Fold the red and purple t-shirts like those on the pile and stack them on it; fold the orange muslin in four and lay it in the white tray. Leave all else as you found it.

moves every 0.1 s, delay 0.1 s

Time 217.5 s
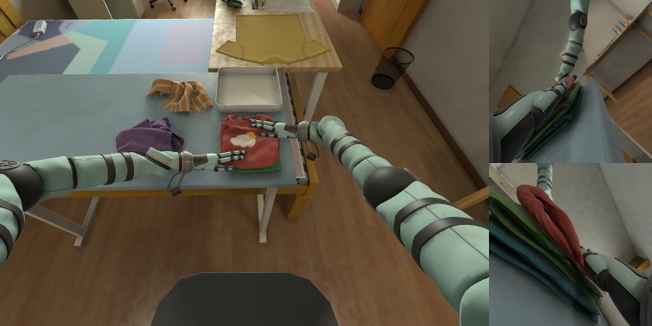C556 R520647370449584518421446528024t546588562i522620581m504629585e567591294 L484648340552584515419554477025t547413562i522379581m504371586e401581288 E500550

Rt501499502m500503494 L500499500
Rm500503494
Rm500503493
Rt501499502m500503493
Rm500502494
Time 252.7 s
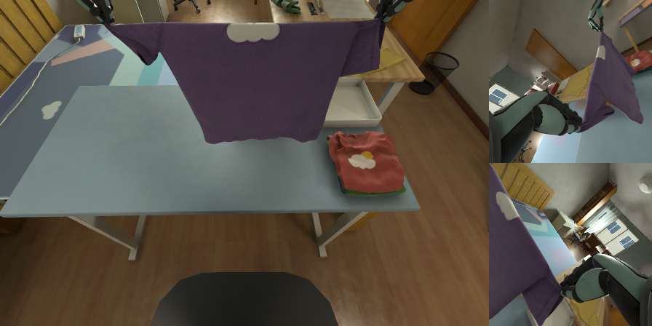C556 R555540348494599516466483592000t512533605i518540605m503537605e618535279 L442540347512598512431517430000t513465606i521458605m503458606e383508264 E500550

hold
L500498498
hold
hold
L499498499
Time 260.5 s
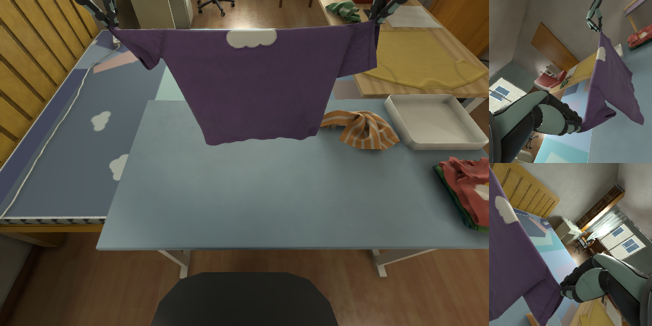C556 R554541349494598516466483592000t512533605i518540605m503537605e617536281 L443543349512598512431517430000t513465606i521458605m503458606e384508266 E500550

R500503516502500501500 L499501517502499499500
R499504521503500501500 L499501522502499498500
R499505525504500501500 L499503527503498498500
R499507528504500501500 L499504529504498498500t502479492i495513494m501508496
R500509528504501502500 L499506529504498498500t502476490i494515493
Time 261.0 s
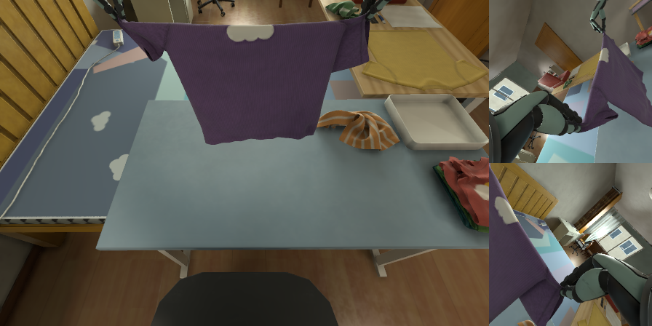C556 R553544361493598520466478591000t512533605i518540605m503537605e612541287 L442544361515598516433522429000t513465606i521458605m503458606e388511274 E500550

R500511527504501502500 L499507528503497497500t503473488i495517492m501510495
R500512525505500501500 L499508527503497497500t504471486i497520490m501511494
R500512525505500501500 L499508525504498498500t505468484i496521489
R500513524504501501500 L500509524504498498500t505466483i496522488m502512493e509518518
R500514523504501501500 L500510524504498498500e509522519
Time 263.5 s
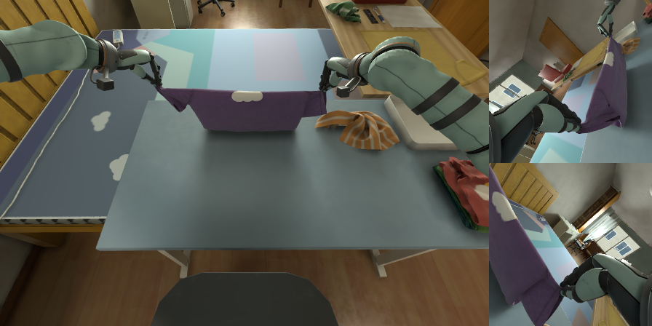C556 R553597371491597524467475591000t512533605i518540605m503537605e611572282 L442592368516597519436525427000t512464605i519458606m504458607e384535281 E500550

R499516477497500499500 L500517474498503502500
R500516478497500499500 L500518475498503503500e497497496
R500516478497500499500 L501518475497502502500
R500517478497500499500 L501518475497502502500
R500517478497500499500 L501518475498502502500
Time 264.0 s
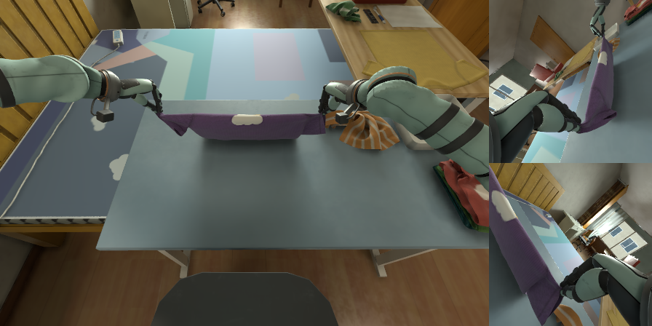C556 R553606359493598519467480592000t512533605i518540605m503538605e615576275 L442602354513598514432519429000t512464605i519457606m504458607e381533277 E500550

R500517477497500499500 L500518475498503502500
R500517478497500499500 L500518476498503502500
R499517478497499499500 L500519476498503502500
R499518478 L501519476498503502500t505469485i496521489m501513493
R500518478498500499500 L501520476498503502500t504470486m501512493
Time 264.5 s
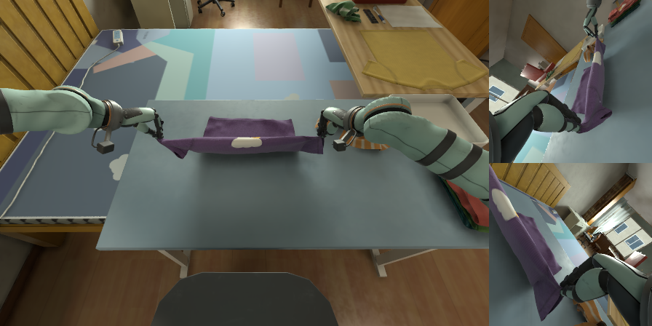C556 R553617347495599514466486593000t512533605i518541605m503538605e618580269 L441613342510599510428515432000t512464605i519457606m504458607e379534275 E500550

R500517478497500499500 L501520475498503502500t505469485
R500517478497500499500 L501520475498503502500t505470486
R500518478497500499500 L501520476498503502500t504478492i497516493m503509496
R500518478497500499500 L501520476498503502500t503482493i498514494m503507496
R500517477497500499500 L501520476498503503500m502508496
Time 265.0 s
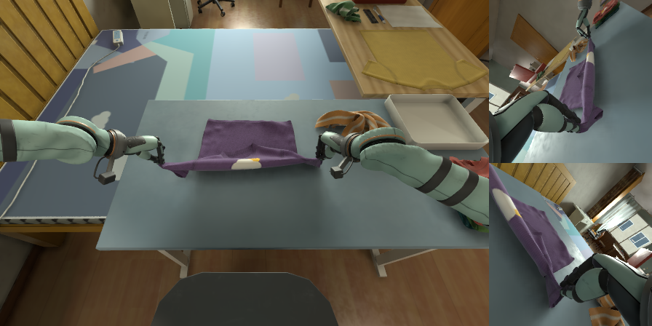C556 R553627336497600509466491594000t512533605i518541605m503538605e620584262 L442625329507600506424510436000t511464605i519457606m503458607e377541272 E500550

R500517477496500499500 L501519476498504503500
R500517478496500499500 L501519476498504503500t504481493
R500517478497500499500 L500520476498503503500
R500515480497500499500 L500518479498503502500
R499512482497500499500 L501515482498503502500
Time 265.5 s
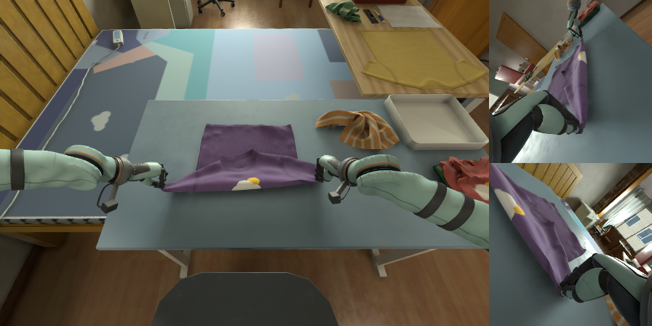C556 R553637324499600503466497594000t512533605i518541605m503538605e620588255 L441637317502600502420503440000t510465605i515458605m502458607e375549269 E500550

R499509486498500499500 L501511486498502502500
R500506491 L500507490
R500503495499500500500 L500503494499501501500
hold
L500499499500500500500
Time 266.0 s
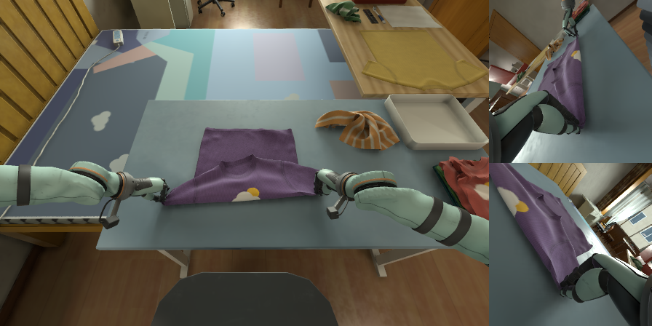C556 R552642319500600500466500594000t512533605i518541605m503538605e620589253 L442641311500600500418500443000t510465605i515458605m502458607e374551269 E500550

hold
hold
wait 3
L501499500
hold
L500499499
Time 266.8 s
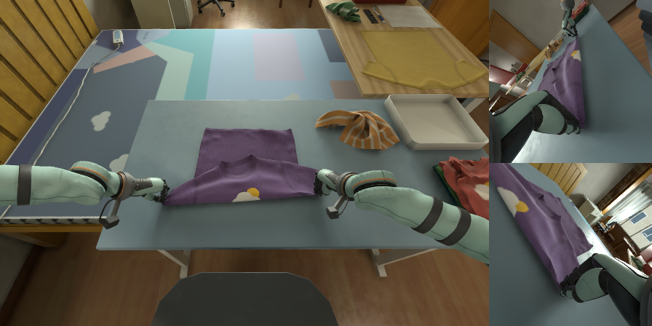C556 R552642319500600500466500594000t512533605i518541605m503538605e620589253 L442642312500600500418500443000t510465605i515458605m502458607e374551269 E500550

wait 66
Rt504527486i497482490m501493495 Lt504484495i502511496m501505497
R501499499t502509495i499500499m500507500 Lt503498499i503500500m501494499
Rt501488500i500517502m500522502 Lt503513500i502484501m501485500
Rt501480500i500522500m500521501 Lt502519499i500479500m500480499
Rt501478501i499522499m500517500 Lt502519498i499479498m501483499
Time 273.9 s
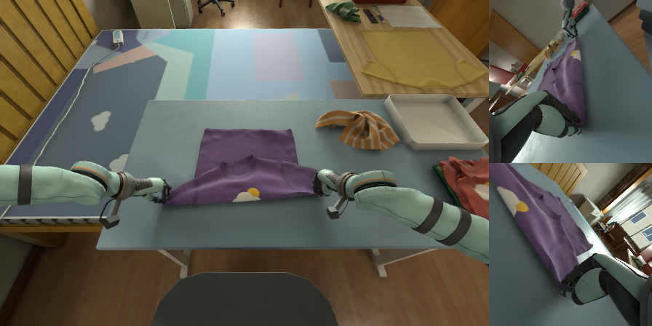C556 R553642319500600500466500594014t513527604i518553606m503554607e620589253 L442642312500600500418500443014t512474606i518448607m503446606e374551269 E500550

Rt500487500i499512499m500510499 Li499487498
Rt500496500i500504500 Lt500505499i500495499
Li500500501m500499500
hold
Li500501500
hold
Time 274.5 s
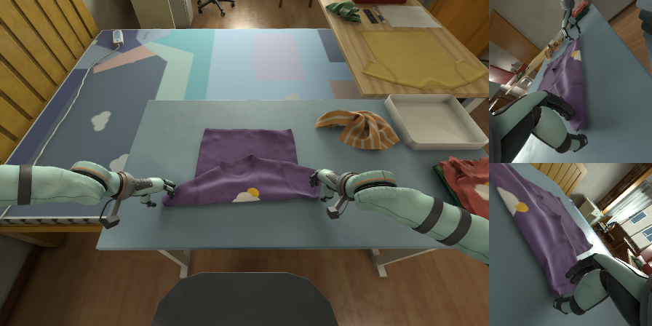C556 R553642319500600500466500594036t513515605i518564606m503564606e620589253 L442642312500600500418500443036t513485604i518437605m503436605e374551269 E500550

L500499499
R501499499 L499499499
hold
hold
R501499499 L500499499
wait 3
R502494499 L499494499500499500500
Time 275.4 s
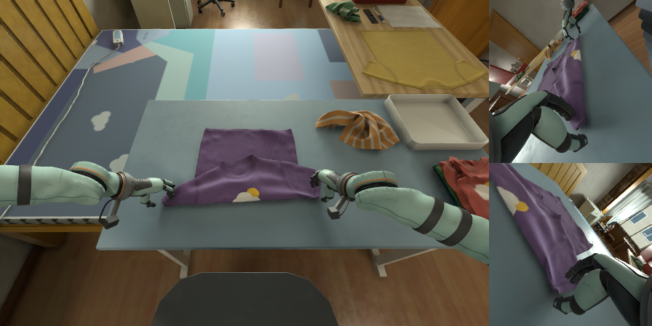C556 R553642319500600500466500594036t513515605i518564606m503564606e621589253 L441642312500600500418500443036t513485604i518436605m503436605e374551269 E500550

R503488499 L497488499500498500500
R504483499 L496483499501496500500
R504480499 L496480499501494500500
R503481500500502500500 L498481500500491500500
R500484502500504500500 L501484501499488500500
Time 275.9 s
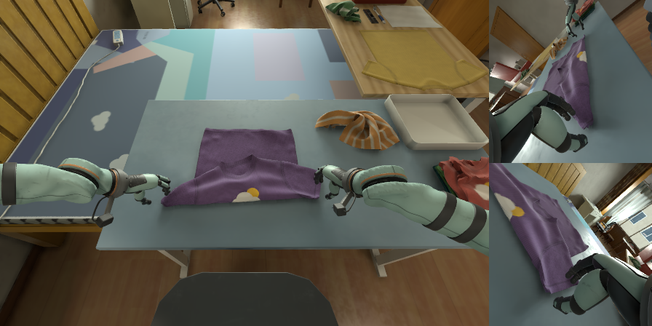C556 R555635319500600500467500594036t513515605i518564606m503564606e623584254 L440635312500600500423500437036t513485604i518436605m503436605e372547264 E500550

R496486506500506500500 L504487502500486500500
R493487509500507500500 L507488505500485500500
R490489512500508500500 L510489507500485500500
R488491514501508500500 L513490508501485500500
R487492515501508500500 L514492508501485500500
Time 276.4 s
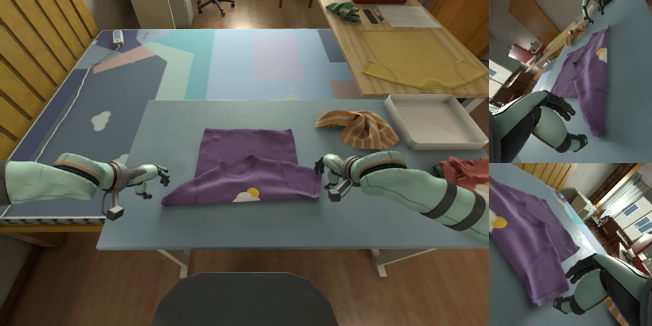C556 R551628324500600500479500598036t513515605i518564606m503564606e618587261 L443628314500600500442499418036t513485604i518436605m503436605e372551265 E500550

R487493515500507500500 L514493508501485500500
R487494514500507500500 L514494508501485500500
R487496513501507500500 L513496508500485500500e512512518
R487498511501507500500 L513498507500485500500e513512518
R488499510500506500500 L513499506500485500500e513514517
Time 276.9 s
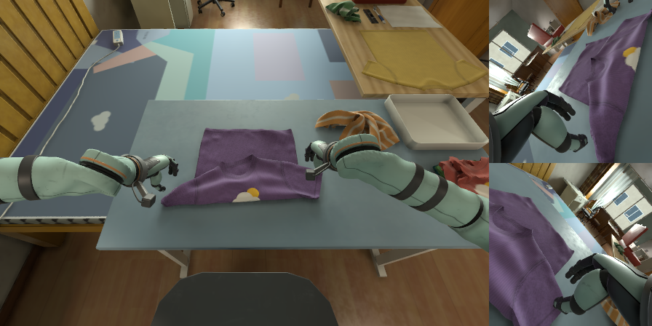C556 R544626332500600500492500600036t513515605i518564606m503564606e609592270 L450626319500600500468500405036t513485604i518436605m503436605e378558273 E500550

R488498510500505500500 L513499505501485500500e515515517
R488499510500506500500 L513500506501485500500
R487500510501506500500 L513500506500485500500
R487502509501505500500 L513501506500485500500
R487502509500505500500 L514502506500485501500
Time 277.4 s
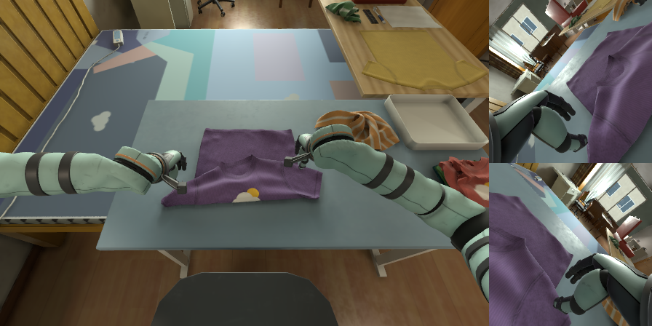C556 R537627338500600500503500600036t513515605i518564606m503564606e599595276 L457627323500600500497500400036t513485604i518436605m503436605e387566282 E500550

R486502508500506500500 L514503506500485501500
R487503507501505500500 L512504505501487500500
R489503506501504500500 L511504503501489500500
R492502504500503500500 L509502502500491500500
R495501502500502500500 L506501502500494500500
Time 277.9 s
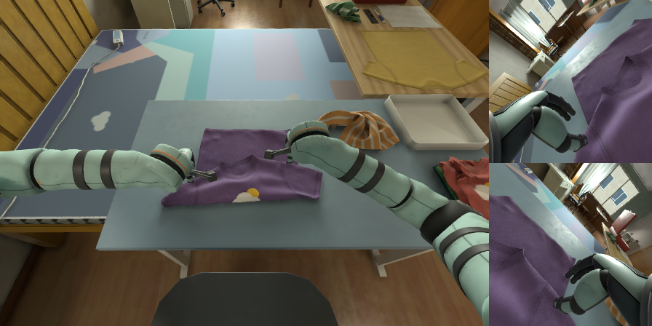C556 R530629342500600500513500599036t513515605i518564606m503564606e590598280 L464629326500600500521500402036t513485604i518436605m503436605e397573288 E500550

R497500501
hold
hold
hold
R504499499 L499499499500499500500t500499500i500501500m500501500
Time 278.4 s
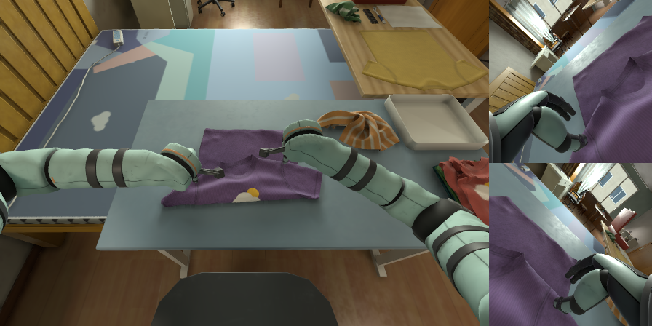C556 R529630343500600500514500599036t513515605i518564606m503564606e589598281 L465630327500600500525500403036t513485604i518436605m503436605e398574289 E500550

R508499498 L497500499500498500500t500493500i500504500m500502500
R513500498 L495501498500497500500t500498500i500501500
R516501497 L493502498500496500500t500495500i500503500
R518503497e515495494 L492504498500495500500t501486497i500509498m500506499
R518505497 L492506498500494500500t500498500i500501500m500501500
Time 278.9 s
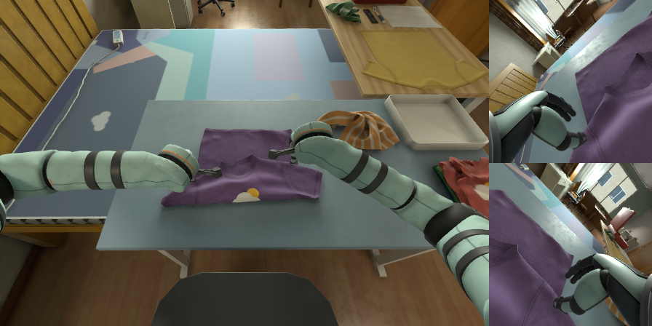C556 R536631342500600500514500599036t513515605i518564606m503564606e596597278 L462632327500600500531500405026t513479604i518441605m503439605e397575288 E500550

R517506497 L492507499500494501500t501491498i500506499m500504499
R515507497 L493507499501494501500t499507501i500496501m500499500
R513508498 L494508498501495500500m500499501
R510509498 L494510498500495500500m500498501
R508511498 L495511498500495500500t500504501e502504500
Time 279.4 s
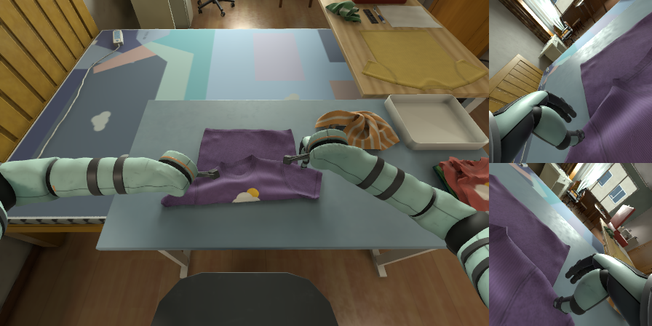C556 R544636341500600500514500599036t513515605i518564606m503564606e601596273 L458637326500600500541500409027t513480604i518441605m503440605e396578286 E500550

R507513498 L496512498500496500500
R505514498 L497512499
R503513498 L498511499500498500500
R501510498 L499509499500498500500
R501507499 L499506499
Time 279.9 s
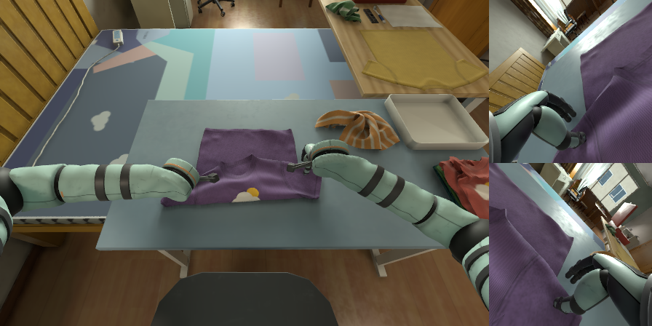C556 R546643341500600500514500599036t513515605i518564606m503564606e602598270 L456644326500600500546500411029t513482605i518440605m503440605e398581285 E500550

R500503499
hold
hold
Rt500504500i500496500m500496500 Lt500497500i500502500m500503500
R500499498t500506500i500494500m500494500 L500501499t500494500i500504500m500505500
Rt500506500i500494500 L500501498m500505500
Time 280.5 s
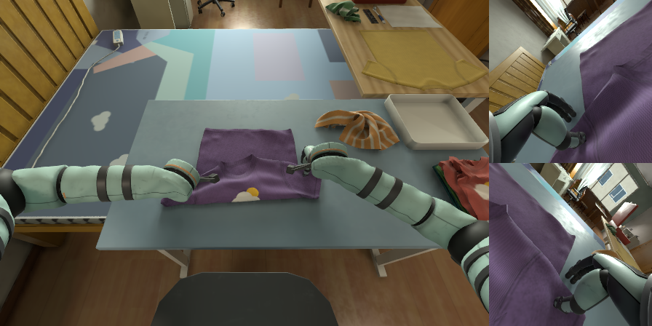C556 R546644341500600500514500599031t513517605i518561606m503561606e602598270 L456644326500600500546500411026t513481605i518442605m503442605e398581285 E500550

R500499498t500506500i500494500m500494500 Li500504500m500505500
Rt500505500i500494500m500494500 Lt500495500i500504500m500505500
R499500499t500505500i500494500m500494500 L499501499t500495500i500504500m500505500
R499500498t500505500i500493500m500494500 Lt500495500i500504500m500505500
Rt500505500i500493500m500494500 L499500499t500494500i500504501m500505500
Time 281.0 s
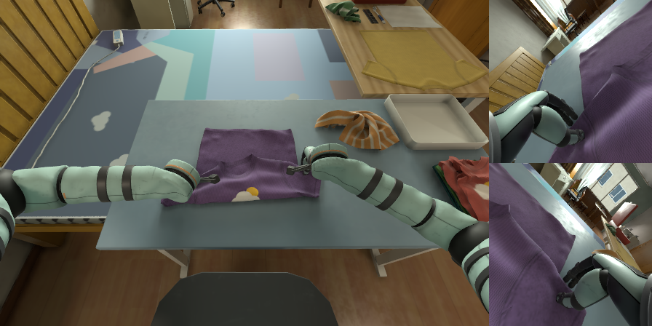C556 R546644340500600500514500599016t512524605i518552606m503552606e602599270 L456644326500600500546500411015t512476605i518448605m503449605e397581285 E500550

R500499499t500506500i500493500m500494500 L500500499t500493500i500504501m500505500
R500499499t500506500i500493500m500494500 Lt500493500i500505500m500506500
R500500498t500506499i500493499m500494499 Lt500493499i500508499m500506499
Rt500507499i500492498m500494499 L499500498t501492499i500507499m500506499
Rm500494500 Lt501492499i500506499m500506500
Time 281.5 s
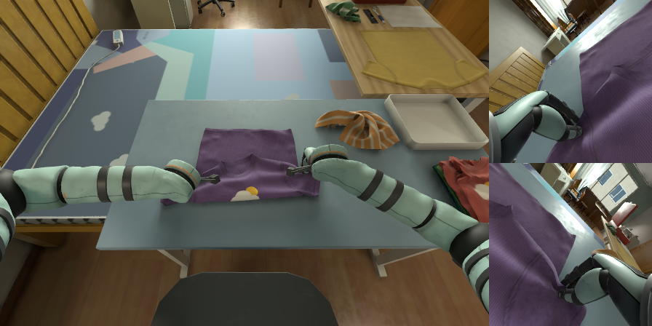C556 R546644339500600500514500599001t513529605i518543606m503544605e602599270 L457644326500600500546500411001t512470605i518456606m503457605e398581285 E500550

Rt500503500m500494500 Li500505499
Rt501507498i499495498m501497498 Lt500498499i500505498
R500500499t502520493i497488495m501493496 L500501499i500505499
Rt503530486i496481490m501490493 Lt501484495i499507497m501506497
Rt504533484i498478489m501488493 Lt503473489i498513494m501509494
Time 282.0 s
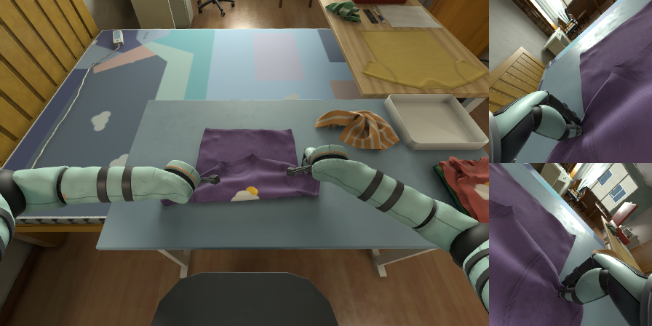C556 R546644339500600500514500599000t511530605i515542605m504542606e602599270 L457644326500600500546500411000t513471605i518458605m503460606e398581285 E500550

Lt504465483i497518490m501512492
hold
Li498519490m500512493
hold
R499499499 L500500499
R499497498 L500498498
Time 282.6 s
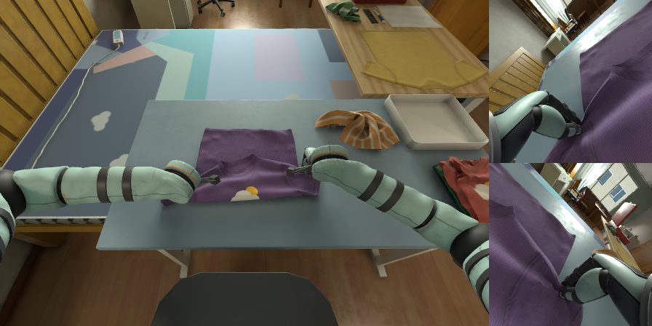C556 R546644339500600500514500599000t512530605i517541605m503542606e602599270 L457644325500600500546500411000t513469605i518457605m504459606e398581285 E500550

R499494497i497479489 L500496498499501500500
R500489496499500500500e503494503 L499493496499502500500
R500485495498499500500 L499490495499503500500
R500481493498498500500 L500487494498504500500
R500480493498499500500m502489494 L500486494498504500500
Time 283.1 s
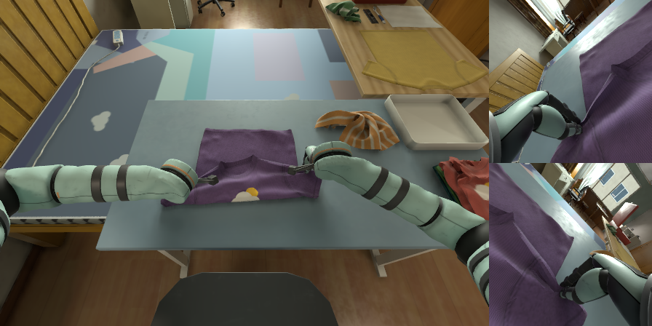C556 R546639337500600498512502599000t511531605i518539604m503541605e604596270 L457640323500600498542498409000t513469605i518457605m504460606e396579285 E500550

R500482494498499500500t506532484 L500487495498504500500
R500484494498499500500 L500489495498503500500
R500487495 L500491496499502500500
R500491497499499500500 L500493497499502500500
R500495498
